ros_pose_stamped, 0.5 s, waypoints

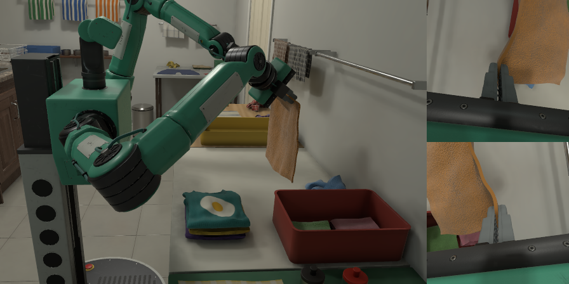R 619 -291 404, 71 50 -49, 57 0 82, 3. L 616 -80 400, 71 -49 -50, -58 1 -82, 3. Base. Camera 315 -1192 610, 11 93 -34, 99 -10 3
right_pose: {position: {x: 0.6191, y: -0.2911, z: 0.4035}, orientation: {x: 0.522, y: 0.688, z: 0.479, w: 0.155}}
right_gripper: {position: 0.0029}
left_pose: {position: {x: 0.6160, y: -0.0796, z: 0.4003}, orientation: {x: -0.523, y: 0.692, z: -0.473, w: 0.156}}
left_gripper: {position: 0.0030}
base: {forward: 0.0000, left: 0.0000, turn_left: 0.000}

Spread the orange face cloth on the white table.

right_pose: {position: {x: 0.6484, y: -0.2150, z: 0.3930}, orientation: {x: 0.569, y: 0.699, z: 0.419, w: 0.111}}
right_gripper: {position: 0.0034}
left_pose: {position: {x: 0.6466, y: -0.0047, z: 0.3911}, orientation: {x: -0.573, y: 0.699, z: -0.413, w: 0.114}}
left_gripper: {position: 0.0034}
